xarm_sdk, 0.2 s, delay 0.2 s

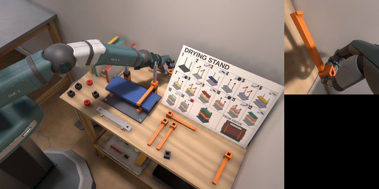R 392 748 67, 49 17 -86, -13 98 12, 19, tips 15 30 124, 23 64 125, 6 64 125. Base. Camera 690 22 874, -33 51 -79, 84 55 1
arm.set_servo_cartesian([391.8, 748.4, 66.6, 171.9, 30.0, -176.8])
arm.set_gripper_position(172)
arm.move_thumb(14.8, 29.7, 123.9)
arm.move_index(23.2, 64.2, 125.4)
arm.move_middle(5.8, 64.0, 124.5)
base.move(0.0, 0.0, 0.0)

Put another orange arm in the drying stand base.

arm.set_servo_cartesian([375.2, 713.7, 155.5, 172.3, 30.0, -176.5])
arm.set_gripper_position(41)
arm.move_thumb(17.9, 53.2, 115.9)
arm.move_index(22.1, 51.3, 121.4)
arm.move_middle(5.6, 53.4, 120.4)
